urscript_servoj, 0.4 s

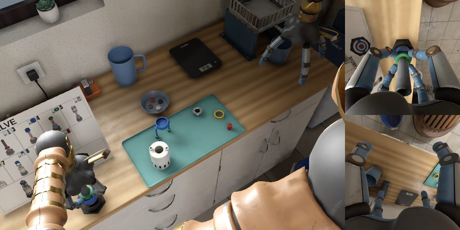R joints 99 61 -115 125 52 -89 -17, 425 -421 217, 0 0 -100, 64 77 0, 195, tips 0 -110 179, 109 0 179, 0 109 179, -109 0 179. L joints 64 61 -108 85 61 -72 58, 638 406 104, 0 0 -100, -88 -47 0, 47, tips 0 35 178, 32 0 179, 0 -31 178, -34 1 179. Torso joints 669. Camera 131 458 1050, 43 -39 -81, -72 -69 -5
servoj([1.7245, 1.0573, -2.0061, 2.1894, 0.9125, -1.5524, -0.2888]) # right
rq_move(0) # right
set_thumb([0.000, -0.110, 0.179]) # right
set_index([0.109, 0.000, 0.179]) # right
set_middle([0.000, 0.109, 0.179]) # right
set_ring([-0.109, 0.000, 0.179]) # right
servoj([1.1220, 1.0570, -1.8827, 1.4831, 1.0564, -1.2522, 1.0200]) # left
rq_move(194) # left
set_thumb([0.000, 0.035, 0.178]) # left
set_index([0.032, 0.000, 0.179]) # left
set_middle([0.000, -0.031, 0.178]) # left
set_ring([-0.034, 0.001, 0.179]) # left
set_torso([0.669])

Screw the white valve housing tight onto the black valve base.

servoj([1.1311, 1.0713, -1.8723, 1.5131, 1.0634, -1.2744, 1.0286]) # left
rq_move(140) # left
set_thumb([0.000, 0.055, 0.179]) # left
set_index([0.054, 0.000, 0.178]) # left
set_middle([0.000, -0.053, 0.179]) # left
set_ring([-0.054, 0.000, 0.178]) # left
